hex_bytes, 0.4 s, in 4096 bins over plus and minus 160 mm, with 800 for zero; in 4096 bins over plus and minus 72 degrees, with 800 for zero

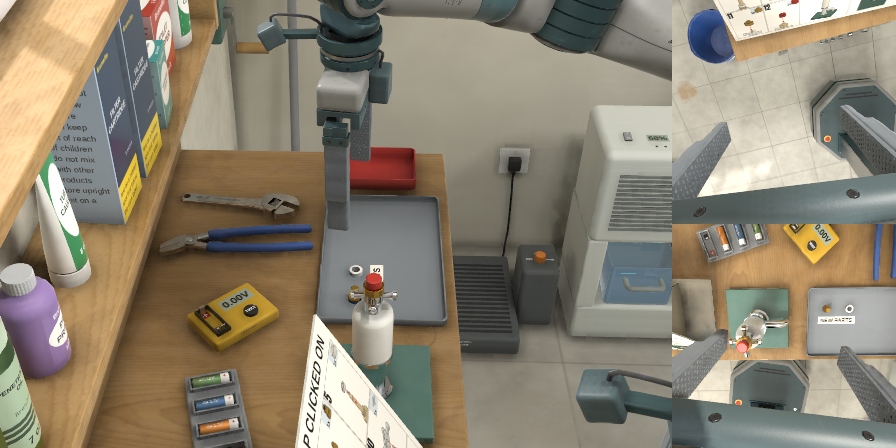R 10 634 869, 0 100 0, 20 0 98, 128. L 229 603 331, -1 100 4, 14 -4 99, 128. Base. Camera 1775, -1 62 78, 100 1 0

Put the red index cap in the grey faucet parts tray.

8008008008008008000007877AD90A77F81C75F000800800800
